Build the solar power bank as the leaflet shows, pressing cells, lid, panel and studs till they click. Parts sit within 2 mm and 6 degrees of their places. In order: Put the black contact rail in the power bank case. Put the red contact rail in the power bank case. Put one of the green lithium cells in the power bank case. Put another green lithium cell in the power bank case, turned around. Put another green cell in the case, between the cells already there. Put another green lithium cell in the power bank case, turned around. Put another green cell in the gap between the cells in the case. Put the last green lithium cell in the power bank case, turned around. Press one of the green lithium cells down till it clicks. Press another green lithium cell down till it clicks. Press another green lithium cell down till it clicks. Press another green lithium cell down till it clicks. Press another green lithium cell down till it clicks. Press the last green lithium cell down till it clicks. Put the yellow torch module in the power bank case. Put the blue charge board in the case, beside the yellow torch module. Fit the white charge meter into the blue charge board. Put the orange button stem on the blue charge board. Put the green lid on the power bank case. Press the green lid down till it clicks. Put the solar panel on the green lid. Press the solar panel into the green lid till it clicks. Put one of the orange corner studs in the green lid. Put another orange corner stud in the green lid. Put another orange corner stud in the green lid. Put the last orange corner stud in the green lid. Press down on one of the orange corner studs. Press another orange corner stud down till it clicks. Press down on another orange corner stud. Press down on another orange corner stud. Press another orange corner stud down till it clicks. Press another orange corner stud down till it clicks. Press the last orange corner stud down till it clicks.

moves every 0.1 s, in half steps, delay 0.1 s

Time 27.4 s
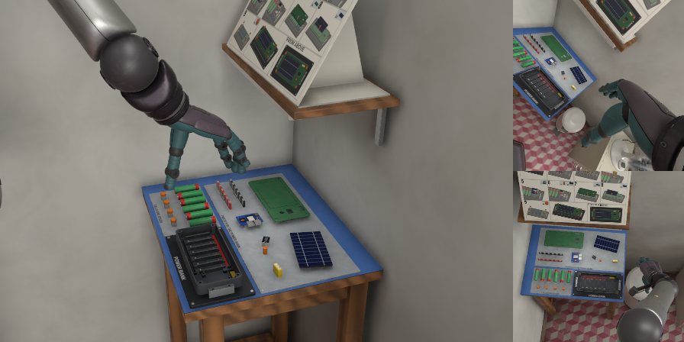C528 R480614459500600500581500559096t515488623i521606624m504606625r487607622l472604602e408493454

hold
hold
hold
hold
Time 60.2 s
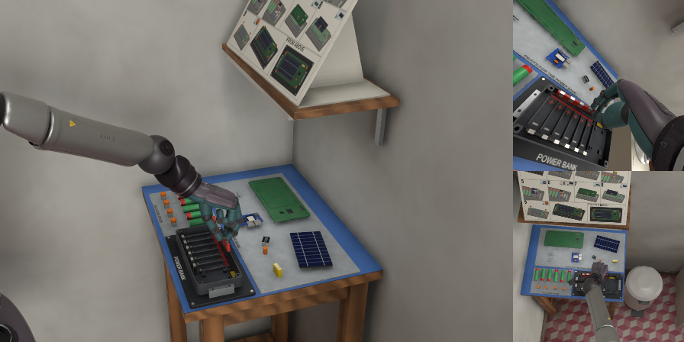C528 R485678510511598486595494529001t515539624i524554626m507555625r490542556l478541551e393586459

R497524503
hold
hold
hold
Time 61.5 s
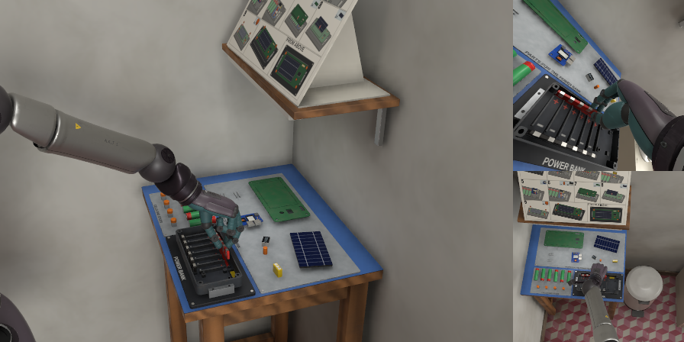C528 R485683511510599486596494528005t514537625i524557626m507557625r490542556l478541551e395587461

Rr500497503l500499504
Rr500499506l500499503
R498496499r500499505l501499506
R498492499
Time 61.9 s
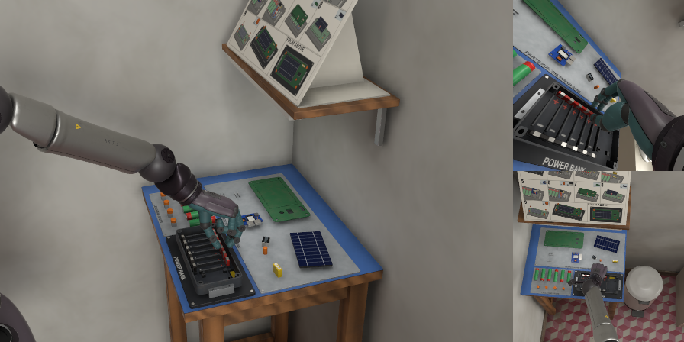C528 R485683511510599486596494528012t514534624i524560626m507560625r490540561l478540555e395587461

R498486499r500500502
R499482497r500500502
R499482497r500500502l500500501
R499486497r500500502
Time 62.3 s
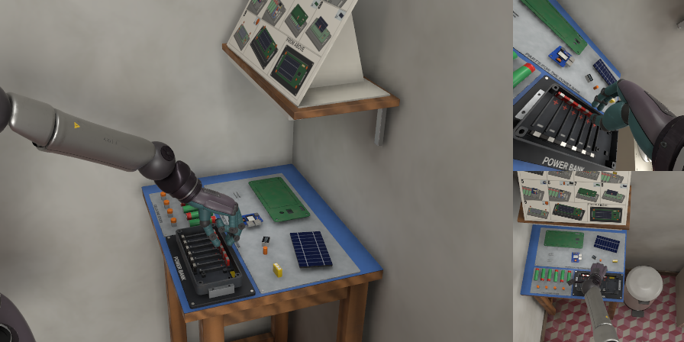C528 R485682511510599486596494528012t515534624i524560626m507560625r490540564l479540559e394586461

R499492497
hold
hold
hold
Rt500495501i500506501m499497498
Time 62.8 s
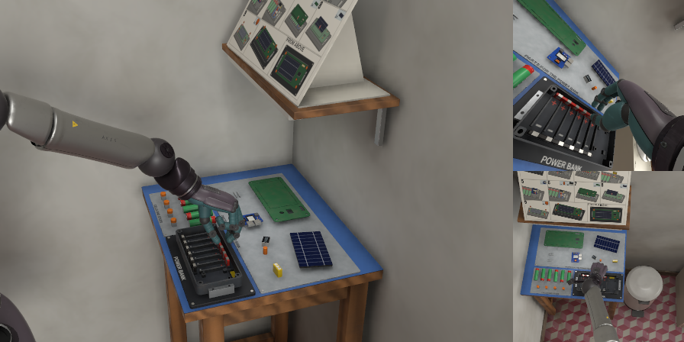C528 R485680511510599486596494528012t515534624i524560626m507560625r490540565l479539559e394586460

Rt500481503i498521503m498486485
Rt500466501i495535501m499482467
Rt500462497i492536496m501488458
Rt501473496i494523495m501498467
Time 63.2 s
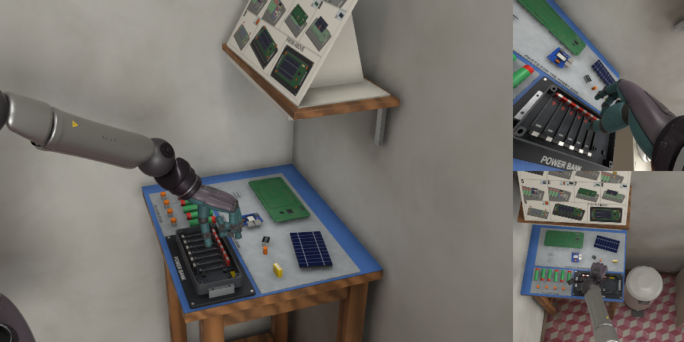C528 R485680511510599486596494528043t514508627i521590628m505543599r490540565l479539559e394586460

Ri496510497
hold
hold
R494498515504500502500t500505501i500495501
R485498535507500503500t500514501i500489501e508502501
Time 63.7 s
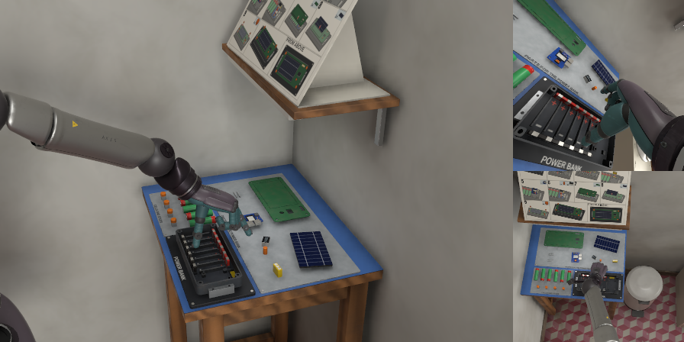C528 R485680511510599486596494528071t515488623i515605624m506543574r490540565l479539559e394586460

R474498567511500505500i500492501
R466498592515498506500t500505500i500494500
R459498609517498507500t500501500
R455500618518498508500t500506501i500492501m500500499r500501499l500500499
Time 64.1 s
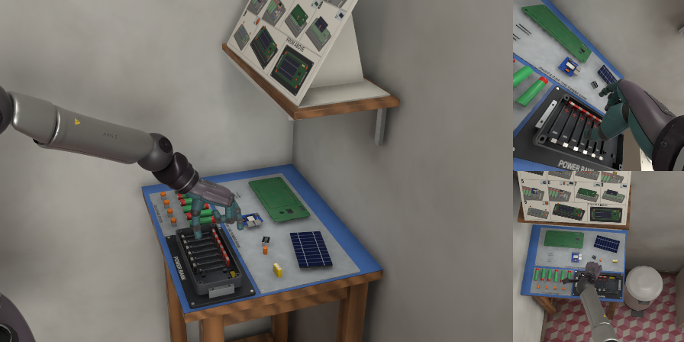C528 R481680523508599493596495528053t515501624i515594625m506543574r490540565l479539559e396587463

R455498620520498508500t500501500i500499500m500501500r500500501l500499500
R454498622520498508500t500504500i500495500m500500499r500501500
R454498622520498508500t500498500i500501500m500500501r500500501
R454500622520496508500
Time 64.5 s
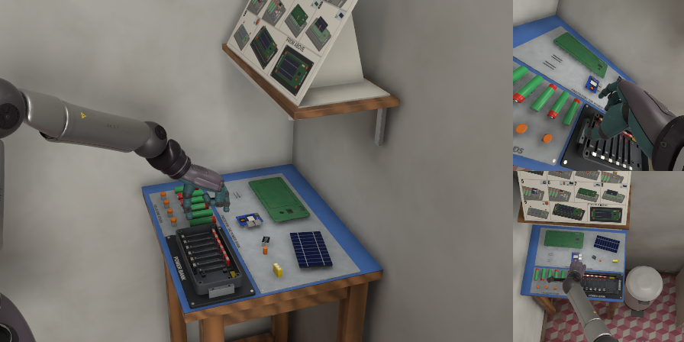C528 R473680543503600503596496529047t515504625i515589625m506544574r490540566l478539559e399589469

R456500621520496508500
R456498621520498508500
R456498621520498508500
R455502620520498508500e522528552
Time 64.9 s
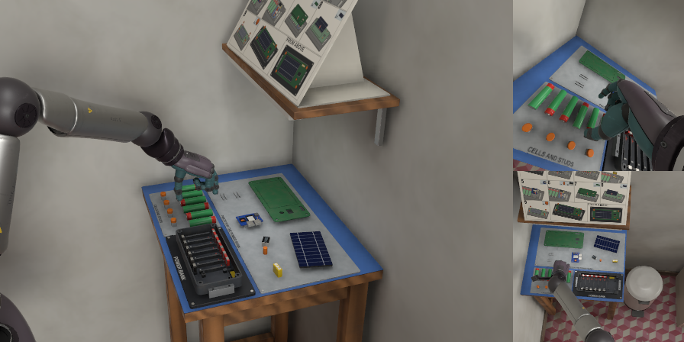C528 R466680564498599514596498530050t515502625i515591626m506544575r490540566l478539559e402593477

R458514611520498508500
R464526598517498507500
R474534567513498505500
R484534539
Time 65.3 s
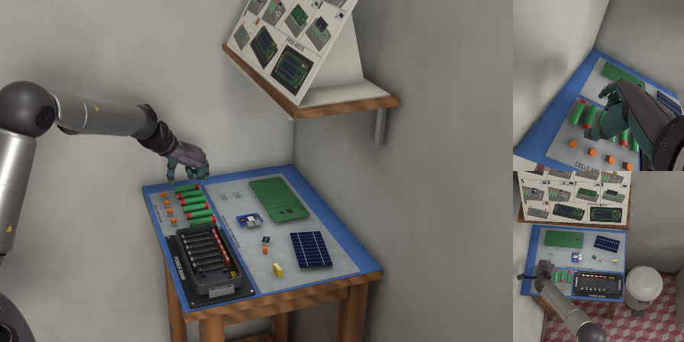C528 R460682581494597523595499530050t515502625i515591626m506544575r490540566l478539559e404597484

R494524515
hold
hold
hold
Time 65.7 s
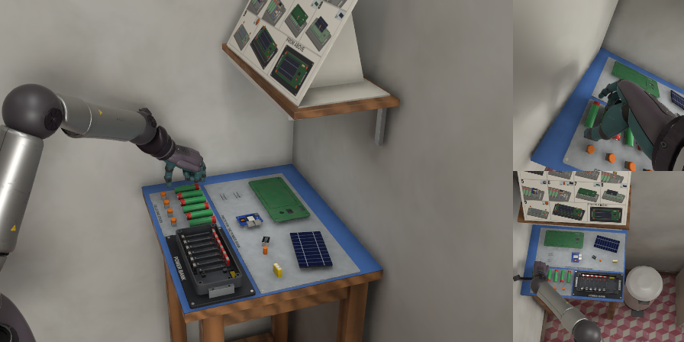C528 R458687587492596526595499531050t516502625i515591626m506544575r490540566l478539559e405599488

R500498496
hold
R500502496
R502510496
R501516498
R501518498
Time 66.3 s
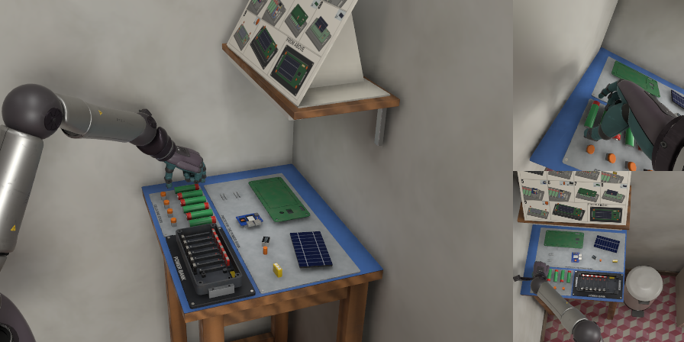C528 R458687586492596526595499531050t516502625i515591626m506544575r490540566l478539559e405599488

R499514497
hold
hold
R499500497
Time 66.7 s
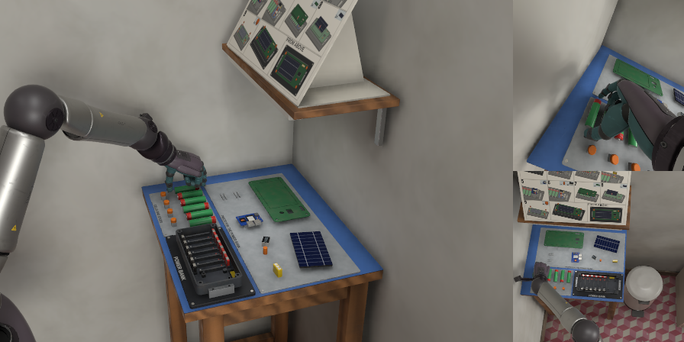C528 R458690586492596526595499531050t516502625i515591626m506544575r490540566l478539559e405600489

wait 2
Rt500503500i500497500
hold
Ri500497500
Rt500503500i500496500
hold
Ri500496500
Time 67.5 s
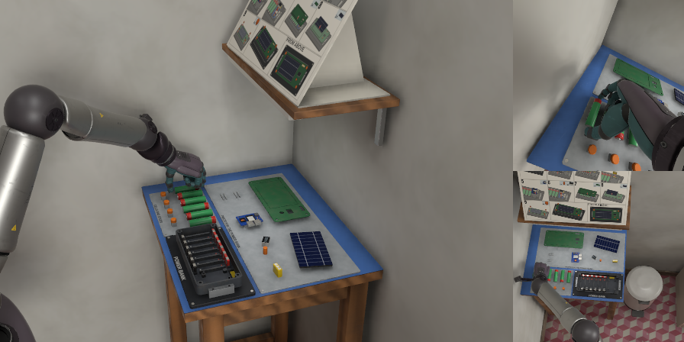C528 R458690586492596526595499531045t516505625i515587626m506544575r490540566l478539559e405600490

Rt500502500i500496500
hold
Rm500500499
Rt500509500i501491500m500500497r500500498l501501498
Rt500516499i501484498r500500497
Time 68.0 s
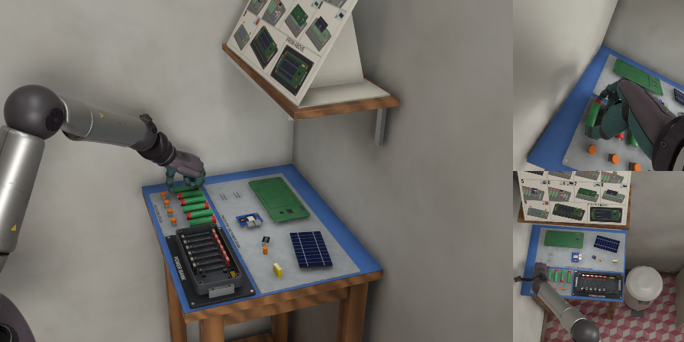C528 R458690586492596526595499531042t515506625i515584626m506544574r490540566l478539559e405600490

Rt500517499i501484498m500500497r500500497l501501497
R499496497t501518499i501483498m500500497r500500497
R499492497t501518498i501483498m500500497r500500497l500500498
R500476496m500500497r500500497l500500498
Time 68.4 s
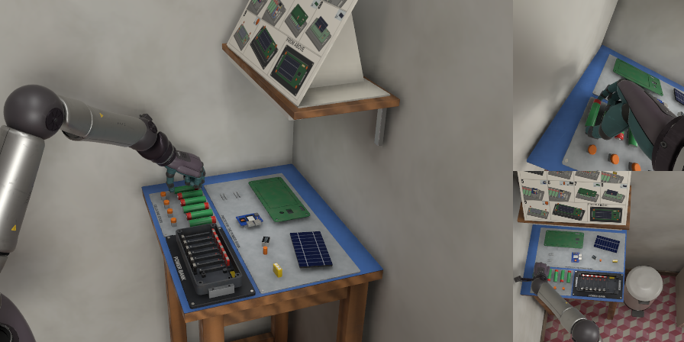C528 R458690586492596526595499531040t515508625i515582626m506544570r490540562l479540556e405600489

R501452492m500500497r500500497l500500498
R506436470499500497500
R513434436493500497500m500500497r500501497l500501498
R520450400487500495500
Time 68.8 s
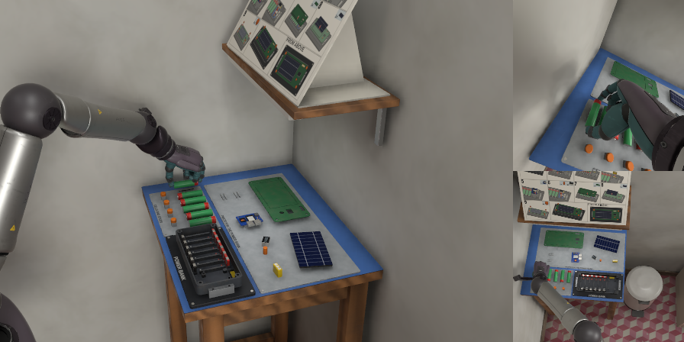C528 R459683584493596526595498531040t515508624i515582625m506544566r490540559l479540554e404596484

R525470376484500496500m500500497l500501498
R526486364483500495500m500501498r499501499
R529494358481500494500
R529496358481500494500
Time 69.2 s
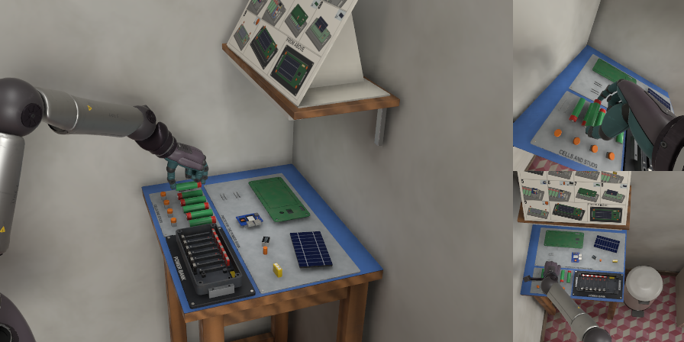C528 R462678567495598519595498531040t515508624i515582625m506544563r490541557l478541552e401592475

R529498356481500494500r500501499l500501499
R528500360481500494500
R526502364483500495500
R522506384484500496500
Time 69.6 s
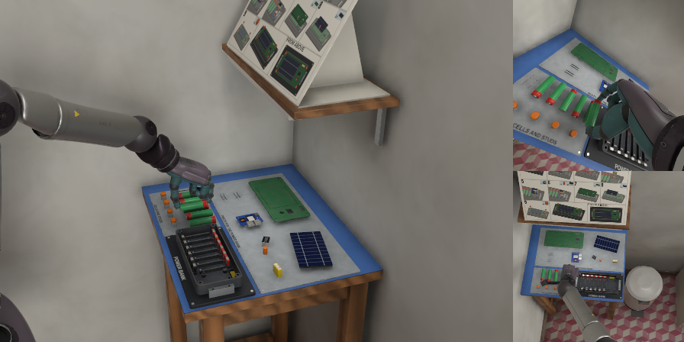C528 R468678541499600507595498531040t515508624i515582625m506545563r490542556l478542551e394587462

R516514414
R509514447493500497500
hold
hold
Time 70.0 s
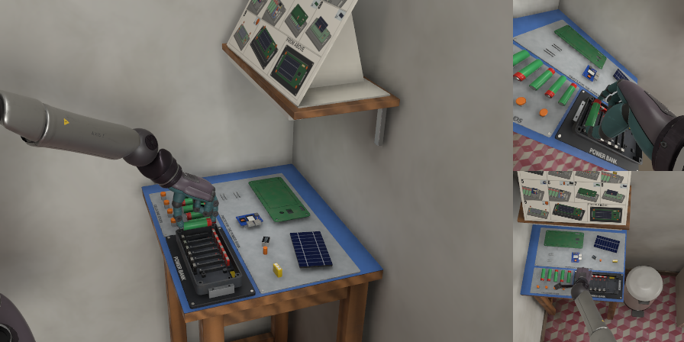C528 R470680528501600502595499532040t515508624i515582625m506545563r490542556l478542551e392586459

R500500496
hold
hold
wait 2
R500500500500502500500
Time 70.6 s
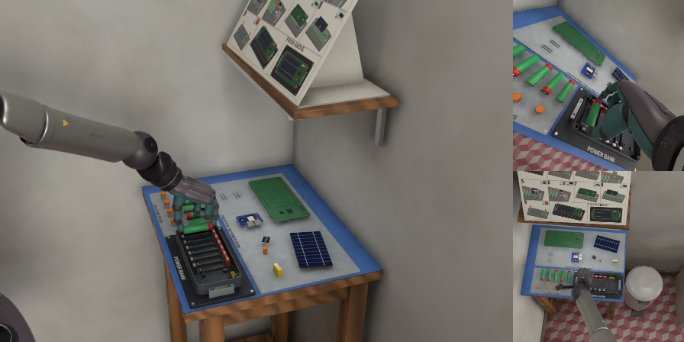C528 R471681526502600500595498531040t515508624i515582625m506545563r490542556l478542551e391586459

R503504499
R501510498
R501516498500502500500
R498516499
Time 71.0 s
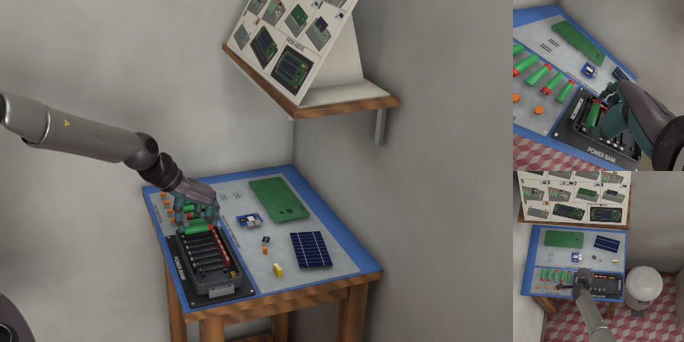C528 R471682526502600500595498530040t515508624i515582625m506545563r490542556l478542551e392586460

R498514499
hold
hold
hold
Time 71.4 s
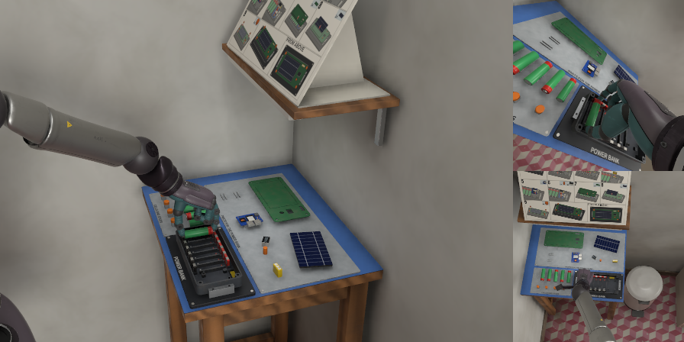C528 R471684527502600500595498530040t515508624i515582625m506545563r490542556l478542551e393586461

hold
Rt501509500i501491500
Rt500501500i500499500
Rt500498500i500502500
Rt500496500i500504500
hold
Rt500497500
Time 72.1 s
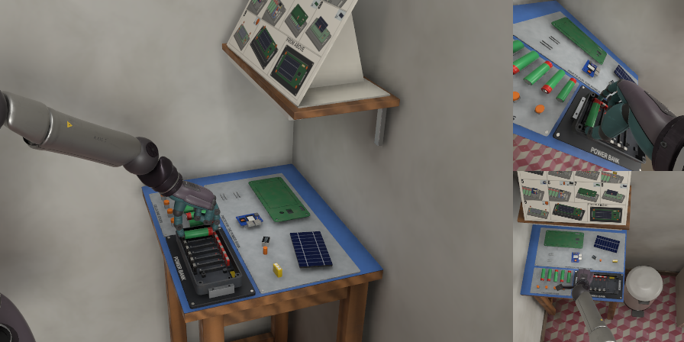C528 R471684527502600500595498530044t515506624i515585626m506545563r490542556l478542551e393586461

R499498497t500497500
R499494497t500496500
R499486497
R499480497
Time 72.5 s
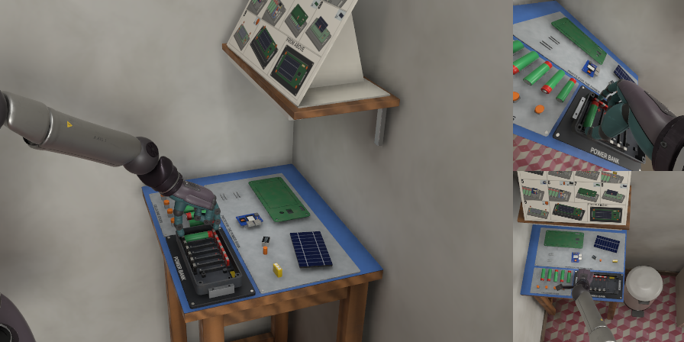C528 R471684527502600500595498530046t515505625i515586626m506545563r490542556l478542551e393586460

R499480497i500502500m500500501
Rt500502500m500499505r500498503l500499501
Rm500500506r500498506l501498505
Rm500500506r500499505l500498504
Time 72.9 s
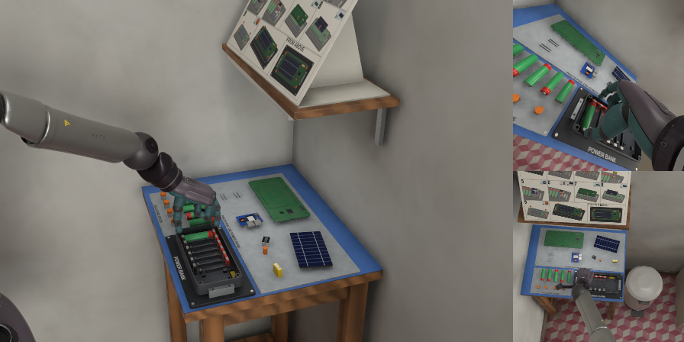C528 R471681526502600500595498530048t515503625i515588626m506544566r490541557l478541551e392586459

Rm500500506l501499506
Rt500501500m500499505r500501504
R497498501500498500500t500505500i500496500r500500505l501499504
R496498514500488500500t500511500i500490500
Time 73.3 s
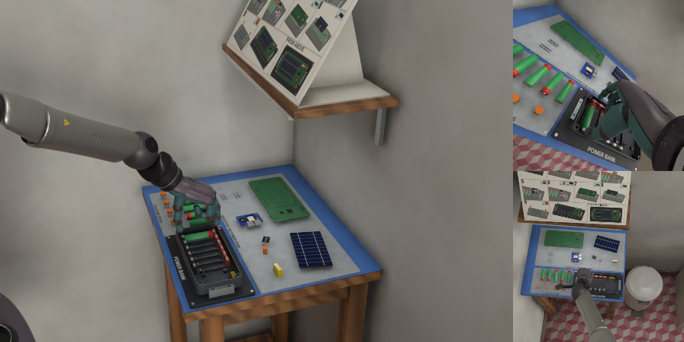C528 R471681526502600500595498530046t515505625i515588626m506543573r490541563l479540558e392586459

R494498530503474499500t500510500i500490500
R489498554503452499500t500510500i500490500
R485498572503434499500t500509500i500487500e547510491
R481500587500422500500t500509500i500488500e570516488
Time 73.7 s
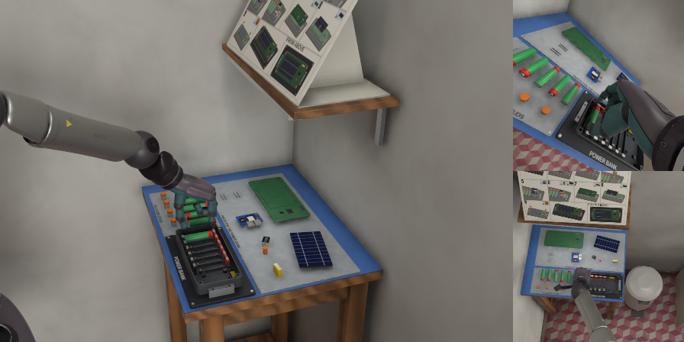C528 R470681533502600501589498546027t515517625i515575626m506543574r490541566l479539560e395587459

R481498592501418498500t500510500i500493500
R480498596503416499500t500503499i500494499
R482496596503414499500t500508498i501490497m500500498r500500498l500501498
R482496596504414500500t500502500i500500499m500500501r500499500l500501500
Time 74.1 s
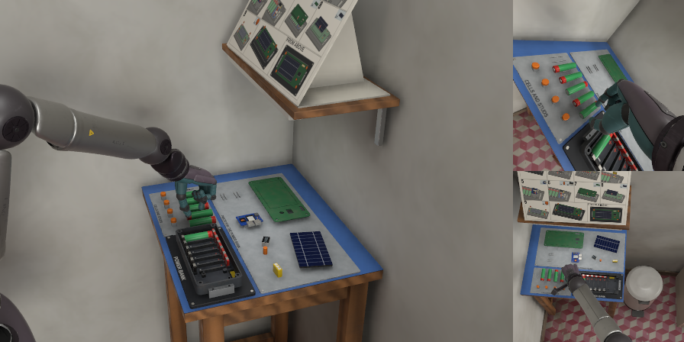C528 R467682546502600501564498577013t515526625i515566626m506543574r490541566l479539560e406590458

R482496596504414500500i500503501m500500501
R480496596504414502500r500500501l500500501
R482498594504414502500
R481506592504418502500
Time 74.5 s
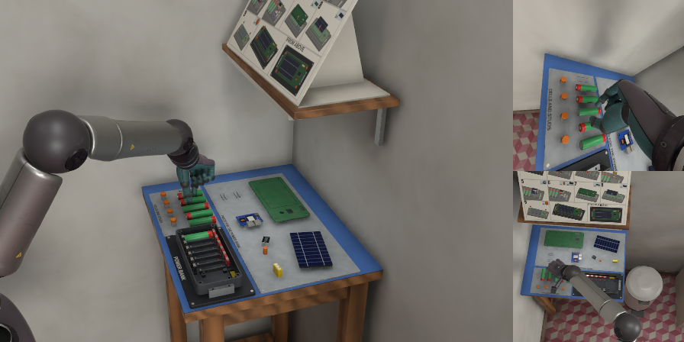C528 R464681562501600502520498598011t515528624i515565626m506543574r490540566l479540560e427601457

R484516584504424502500
R487526564502442501500
R492532540503462499500
R494524519501480498500
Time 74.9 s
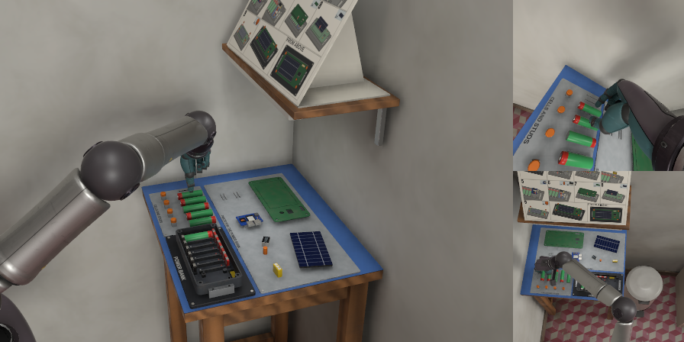C528 R461683577498600503477497597011t515528625i515565626m506543574r490540566l478539560e443618467

hold
R497504501
hold
hold
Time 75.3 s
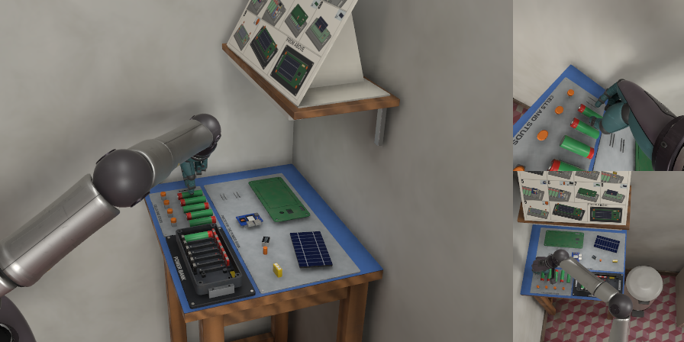C528 R461687579499600503468496595011t515528625i515565626m506543574r490540566l478539560e445622470

hold
R501510498
R501522498
R501528498
R499526497
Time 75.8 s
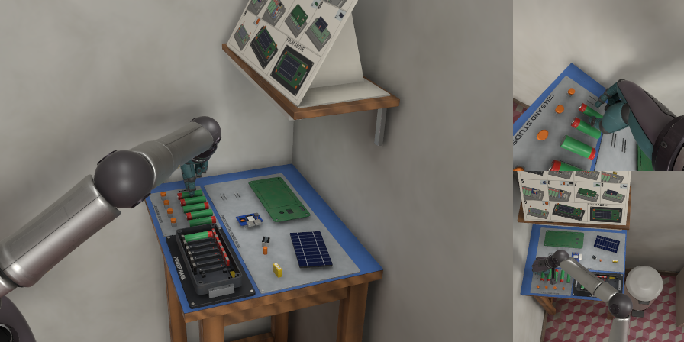C528 R461689579499600503468497595011t515528625i515565626m506543574r490540566l478539560e445622470

R499518497
hold
hold
Rt500498500
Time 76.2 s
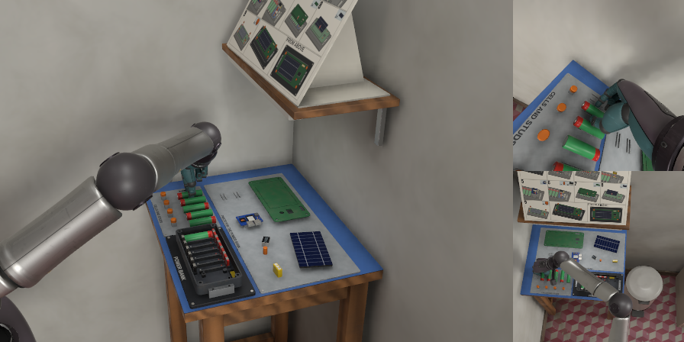C528 R461692580499600503468497595009t515530624i515565626m506543574r490540566l478539560e446624470

hold
Rt500497501
Rt500500501i500496500
Rt500503501i500494500
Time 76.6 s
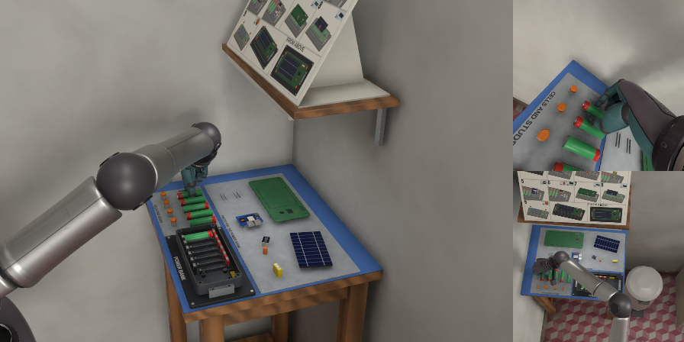C528 R461692580499600503468497595008t515530624i516564626m506543574r490540566l478539560e446624470

Rt500504500i500494500
Rt500501499i500497499
Rt500505498i501493498m500500499r500500499l500500499
Rt501510497i502490496m500500497r500500497l500500497
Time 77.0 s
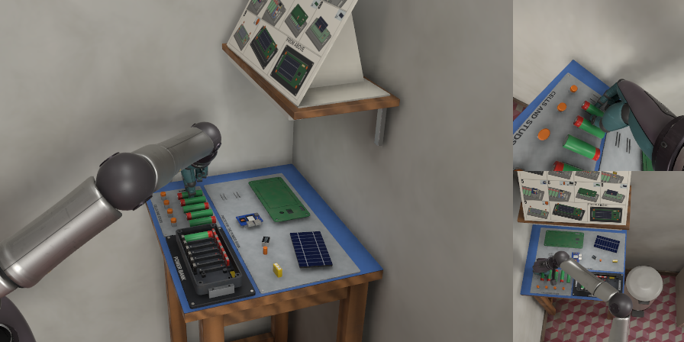C528 R461692579499600503468497595006t515531624i515561626m506543574r490540566l478539559e446624470

R498500499t501513497i502488496l501500497
R498496499m500500497r500500497
R498492499t500512497i501490497m500500497r500500497l501501498
R499476497502504501500m500500497r500500497l501500498
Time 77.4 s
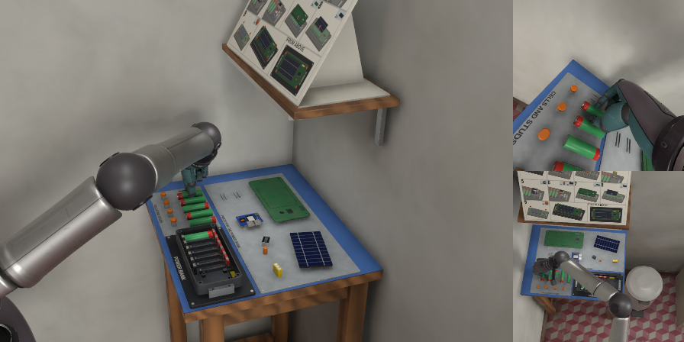C528 R461692579499600503468497595005t515532624i516560625m506544570r490540562l479540556e446624470

R500452494502508501500t501512496m500500497r500500497l500500498
R501442481500524500500i502489496m500500497r500500497l500500498e477456473
R506444466500544500500
R509458452500564500500t501511497m500500497r500501498l500501498
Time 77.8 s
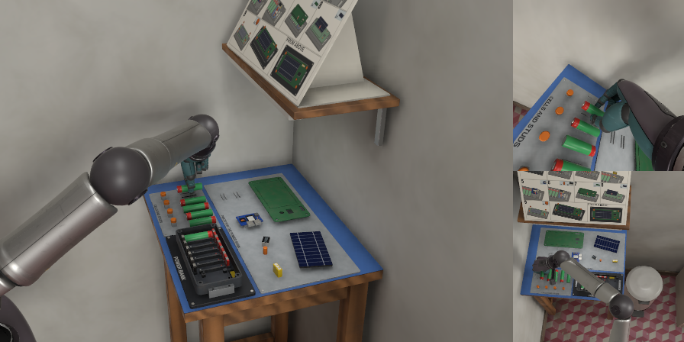C528 R461684577499600503479496598005t515533624i516560625m506544567r490540559l479540553e443617467

R510472444500576500500
R509484441500582500500m500500497r499501498l500501498
R510492439500582500500
R512496440501582498500
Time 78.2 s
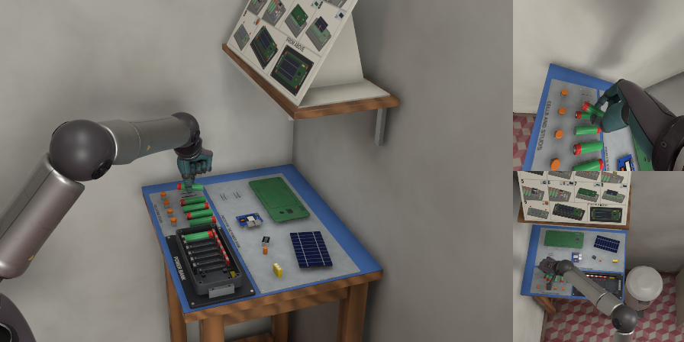C528 R463681569500600503518497598005t515532624i516560625m506544564r490541557l478541551e432605462

R512498440501584498500m500501499r500502499
R512496440501584498500
R512494440500584500500
R512494440500584500500
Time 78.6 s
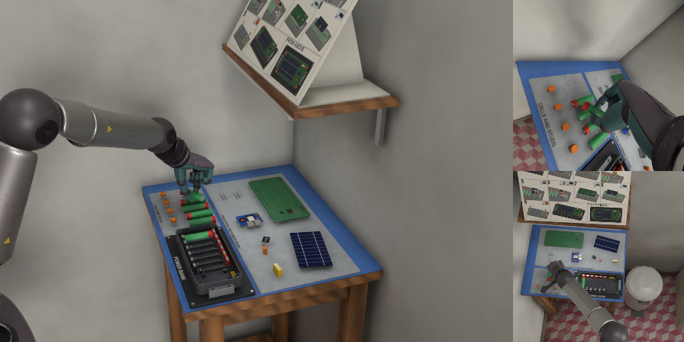C528 R465681559502600502565497576005t515532624i516560625m507545563r490543556l478541551e407591466

R512494440501584498500
R512494440501584498500
R514496441501584498500
R514498441499584497500e473502523
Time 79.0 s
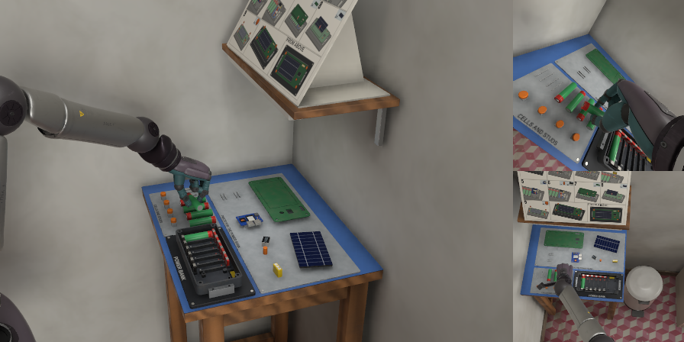C528 R467681549503600502593497538005t515532624i516560625m507545563r490543556l478541551e395589471

R514498441498584499500
R512498440498584499500
R512498440498584499500
R512500440498584499500
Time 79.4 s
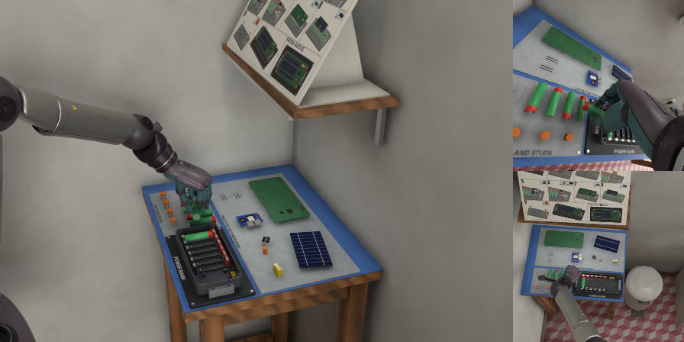C528 R469680539504600500600496491005t515532624i516560625m507545563r490543556l478541551e393590475

R512500440498584499500t502512497
R511500442498584499500
R512500440497584501500
R511500442497584501500
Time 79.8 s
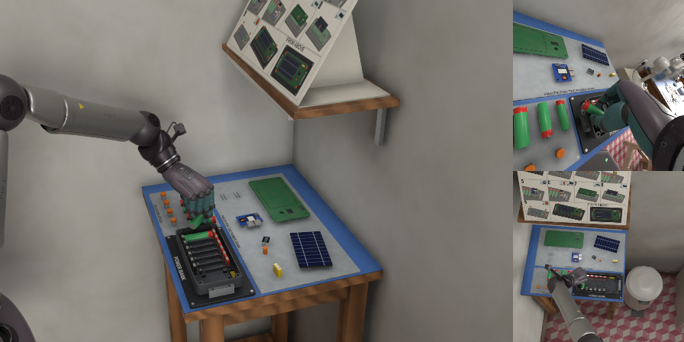C528 R471680531504600498587496451005t515532624i516560625m507545563r490543556l478541551e394591479

R509500441500584500500
R511502442500580500500
R510504444500576500500
R509506452500564500500
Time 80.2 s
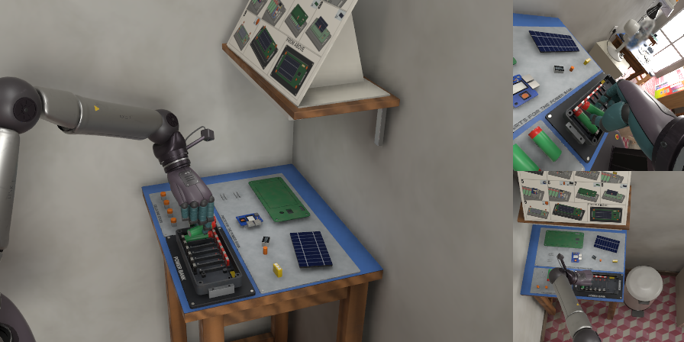C528 R473681521502600497551496414005t516532624i516560625m507545563r490543556l478541551e398596486

R506510464500548500500
R505508478500528500500
R503504488499514502500
R500502494
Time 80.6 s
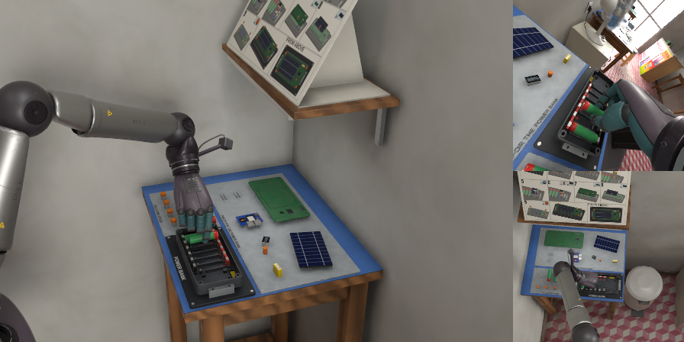C528 R474682516502600496532496405005t516532624i516560625m507545563r490543556l478541551e401598488

hold
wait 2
R499500497
R497504497500502500500
R497508497
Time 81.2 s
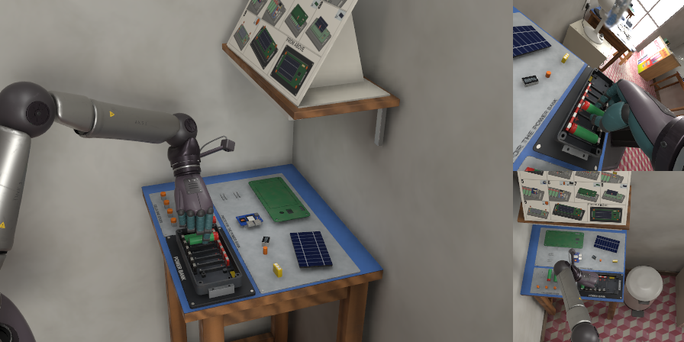C528 R474683516501600496531496405005t516532624i516560625m507545563r490543556l478541551e402598489

R499514497
R499516497
R499516497
R499514497
